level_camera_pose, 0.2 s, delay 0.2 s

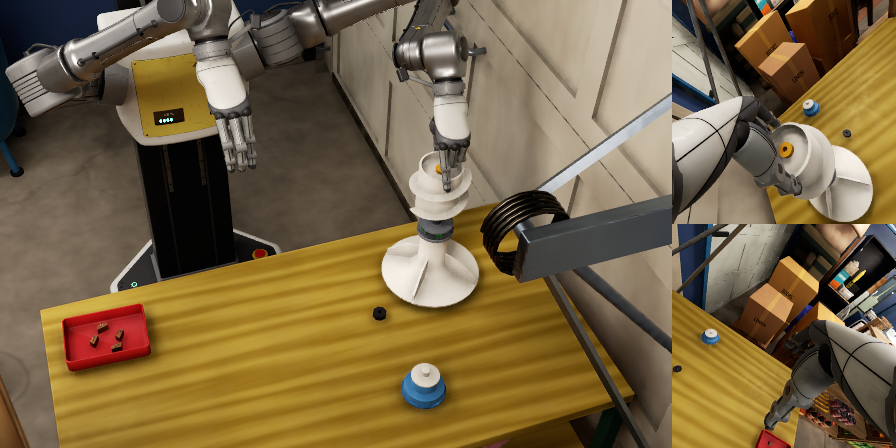R -159 1016 1225, 0 100 0, 33 0 -95, 104, tips 9 -10 133, 25 112 135, 7 113 135, -11 113 131. L 226 1220 1391, 0 100 0, -15 0 99, 60, tips 10 0 135, 17 -104 137, 7 -48 68, -11 -47 60. Base. Camera 1544, 1 70 71, 100 -1 0
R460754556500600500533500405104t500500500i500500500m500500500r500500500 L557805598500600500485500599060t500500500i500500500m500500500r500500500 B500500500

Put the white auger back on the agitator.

L557811598501600499485501599045t501484501i499514502r500501500
